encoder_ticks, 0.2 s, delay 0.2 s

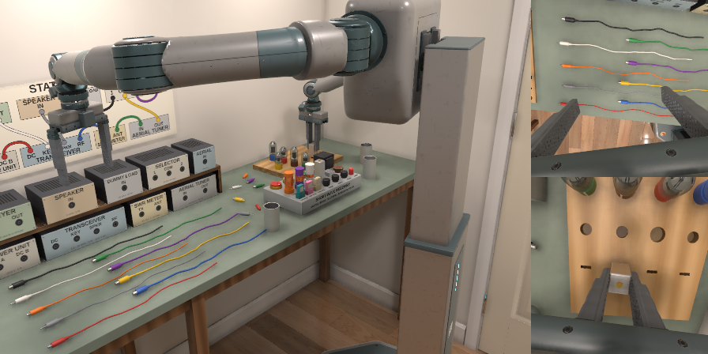R joints 47 63 -71 73 78 -66 -65, 546 -595 889, 0 0 -100, 96 -28 0, 29. L joints 91 58 -97 79 -88 84 -160, 653 501 1143, 0 0 -100, 0 -100 0, 128. Torso joints 923. Base. Camera -340 1255 1577, 49 -79 -37, -86 -51 -3
2579,2769,1244,2876,2932,1302,1310,29,3086,2711,940,2945,1044,3001,233,128,923,0,0,2048

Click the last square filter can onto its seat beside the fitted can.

2611,2850,1264,3056,2927,1224,1410,1,3086,2712,940,2945,1044,3001,233,128,923,0,0,2048
